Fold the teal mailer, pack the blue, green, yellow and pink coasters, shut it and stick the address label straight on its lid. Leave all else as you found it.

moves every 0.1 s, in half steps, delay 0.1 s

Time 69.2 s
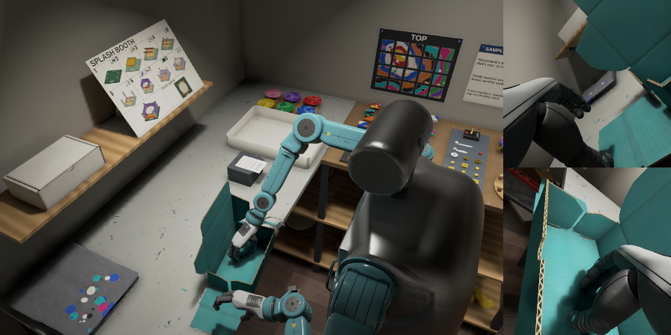C539 R478774469501600500417501445037t514518624i521569624m504570624e534669506 L470761407447584512582555482068t515495624i521412625m504412625e517731323

L489566498
L475540509498498500500
L466516513498498500500
L464504515500498500500
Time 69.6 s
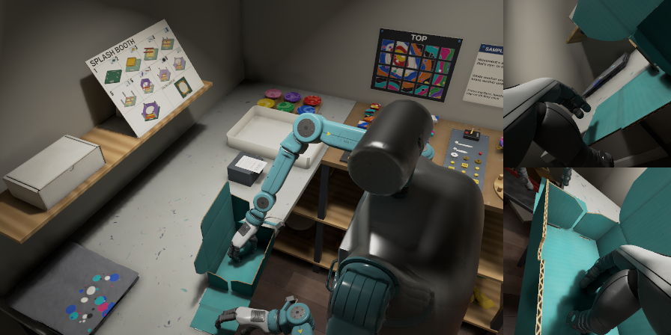C539 R478774469501600500417501445037t514518624i521569624m504570624e534669506 L469774404442581506581559492068t515495624i521412625m504412625e522735327

L470496512500496500500
L481484506500490500500
L492472500499486504500
L498460500499484506500e502508520
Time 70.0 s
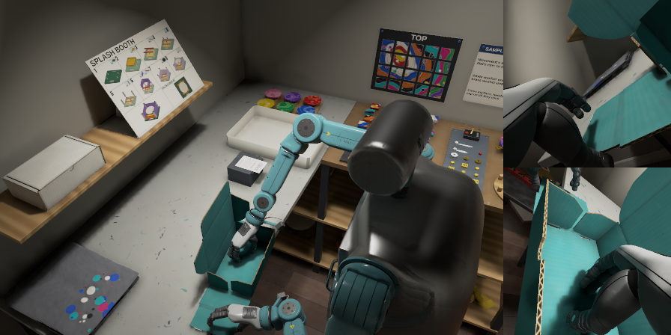C539 R478774469501600500417501445037t514518624i521569624m504570624e534669506 L464773405441581504581559496069t515496624i521412625m504412625e520736331

L501450504500482508500t500497500e503510526
L504442511500478512500e506516540
L508438519499476515500
L510438529498478511500t501496500
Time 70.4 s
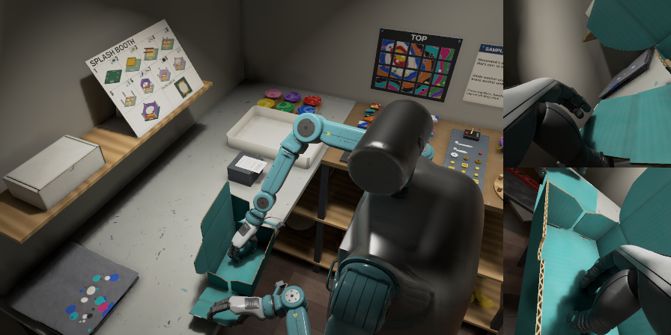C539 R478774469501600500417501445037t514518624i521569624m504570624e534669506 L464763406436577496576564506069t515496624i521412625m504412625e521739336

L511442536497482507500e518518570
L511450543498488502500
L509462547499494496500
L509482553502504487500
